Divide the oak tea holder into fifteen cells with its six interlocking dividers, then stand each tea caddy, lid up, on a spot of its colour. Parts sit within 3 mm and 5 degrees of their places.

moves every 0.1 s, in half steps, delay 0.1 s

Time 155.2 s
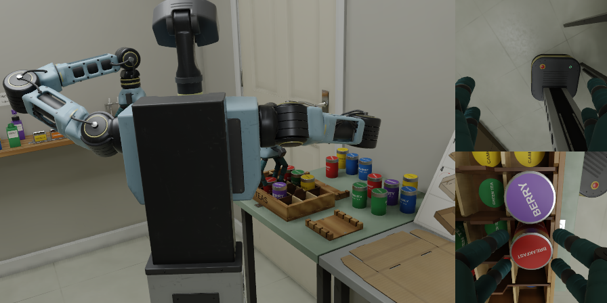C518 R525639598500600500411500454044t518470631i519530631m481530631r481470631e588590555 L421587593500600500600500495112t519566631i519434631m481434631r481566631e358546553

R513460494500502500500e510478495
R543454485500514500500
R574464477500530500500
R600480469500542500500
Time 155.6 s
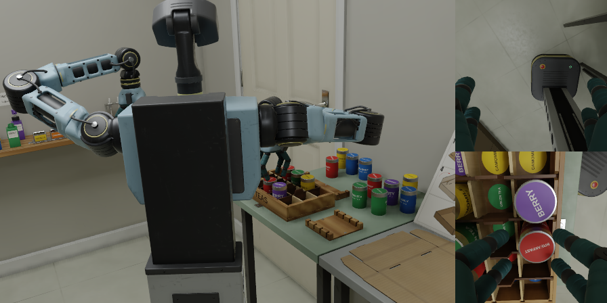C518 R529633597499600500409500458044t518470631i519530631m481530631r481470631e590587554 L421587593500600500600500495112t519566631i519434631m481434631r481566631e358546553

R611492467500548500500
R614498465500548500500
R614500465498548499500
R612500465498546499500
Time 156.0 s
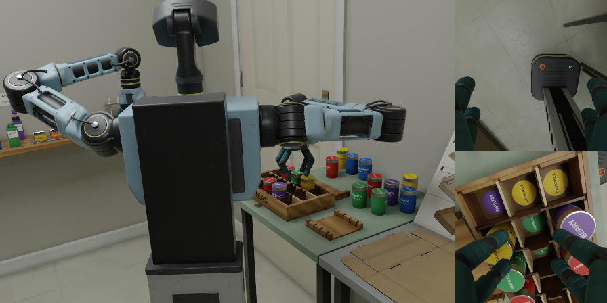C518 R548631592499600501401499484044t518470631i519530631m481530631r481470631e598579537 L422587593500600500600500495112t519566631i519434631m481434631r481566631e358546553

R614500465499548497500
R614498465501548498500
R614498465501548498500
R612498465500548500500
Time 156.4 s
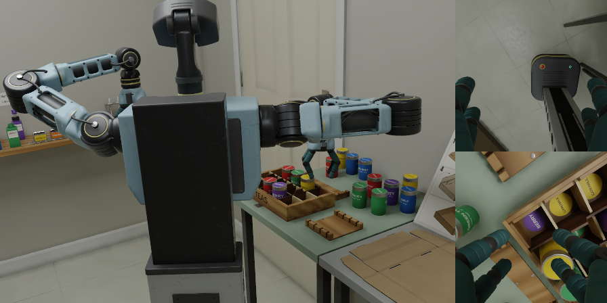C518 R568631586499600501401499513044t518470631i519530631m481530631r481470631e601570519 L422587593500600500600500495112t519566631i519434631m481434631r481566631e358546553

R611500467500546500500e491468435
R611500467500546500500e489478445
R613500467499546497500e489478452
R612502465499548497500e489478464
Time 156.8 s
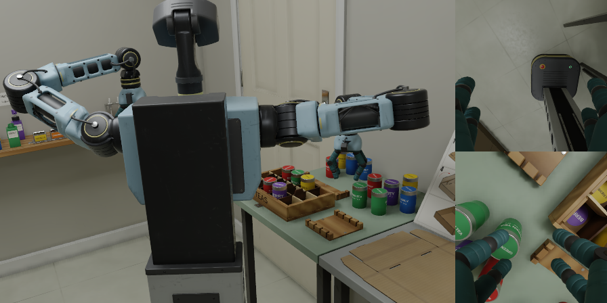C518 R587632581499600501408498540044t518470631i519530631m481530631r481470631e600564507 L422587593500600500600500495112t519566631i519434631m481434631r481566631e358546553

R612502465499548497500e490484467
R612504465501548498500
R611504467501548498500
R611506467501548498500
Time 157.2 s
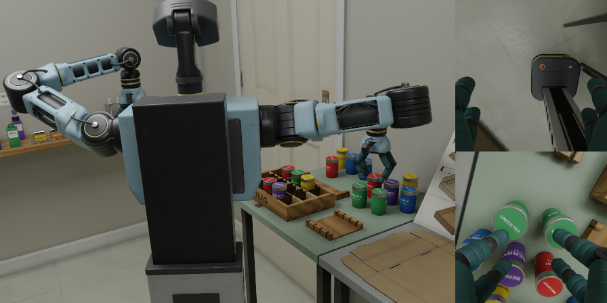C518 R607632575499600501423499564044t518470631i519530631m481530631r481470631e598561501 L422587593500600500600500495112t519566631i519434631m481434631r481566631e358546553

R607508467500546500500
R595512472501546498500
R574514477499544497500
R545510486499532497500
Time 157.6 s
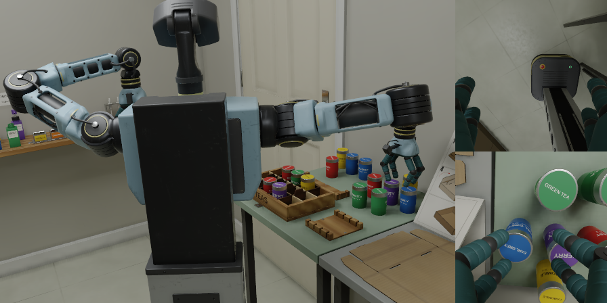C518 R625634570499600501444498583044t518470631i519530631m481530631r481470631e598560500 L422587593500600500600500495112t519566631i519434631m481434631r481566631e358546553

hold
hold
hold
hold
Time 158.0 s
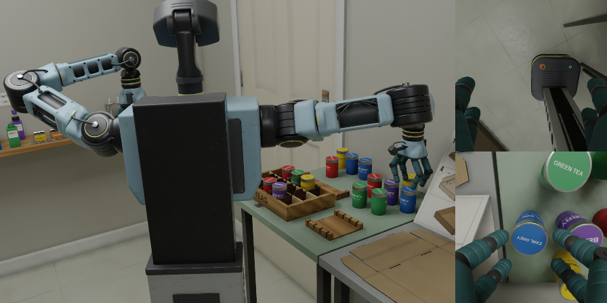C518 R629635568500600501454499589044t518470631i519530631m481530631r481470631e598560501 L422587593500600500600500495112t519566631i519434631m481434631r481566631e358546553

hold
hold
R496498499
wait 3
R498518495
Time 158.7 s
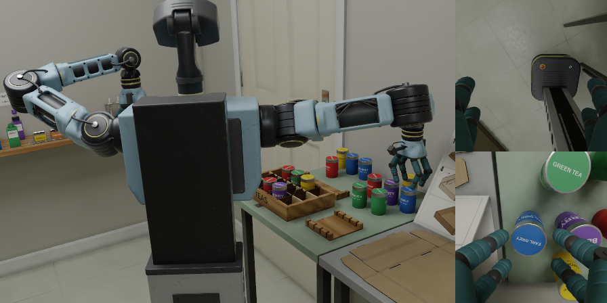C518 R629635569500600501453499588044t518470631i519530631m481530631r481470631e598560501 L422587593500600500600500495112t519566631i519434631m481434631r481566631e358546553

R497538490
R497546490
R498540493t500505500i500495500m500495500r500505500
R499524497
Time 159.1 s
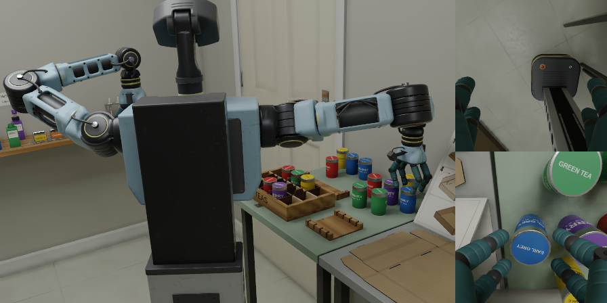C518 R629640568500600501453499588044t518470631i519530631m481530631r481470631e598561502 L422587593500600500600500495112t519566631i519434631m481434631r481566631e358546553

R499514497t500505500i500495500m500495500r500505500
R498504499t500505500i500495500m500495500r500505500
Rt500506499i500491498m500491498r500509498
Rt500503500i500497500m500497500r500503500
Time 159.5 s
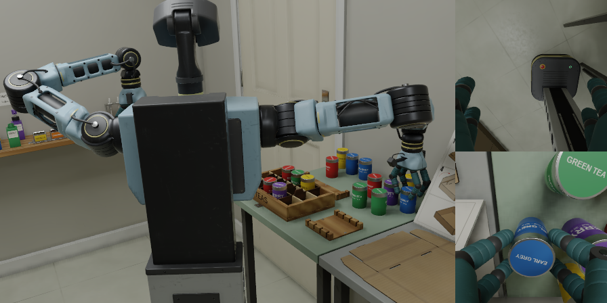C518 R629644567500600501453499588033t518475631i519525631m481525631r481475631e599561502 L422587593500600500600500495112t519566631i519434631m481434631r481566631e358546553

Rt500506498i500490497m500490497r500510497
Rt500512496i500482494m500481494r500518494
R498492499t500511496i500483494m500482494r500517494
R499470497t500508498i500487496m500486496r500513496e498502489
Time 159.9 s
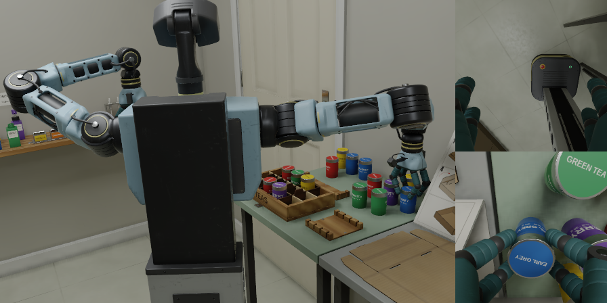C518 R629644568500600501453499588027t518478631i519521631m481522631r481478631e599561503 L422587593500600500600500495112t519566631i519434631m481434631r481566631e358546553

R496440499500498500500t500506499i500490497m500489497r500511497
R482408502500486500500t500505499i500491497m500490497r500510497
R465390509500472500500t500505499i500492498m500492498r500509498
R433394521500462500500t500504499i500494498m500493498r500508498
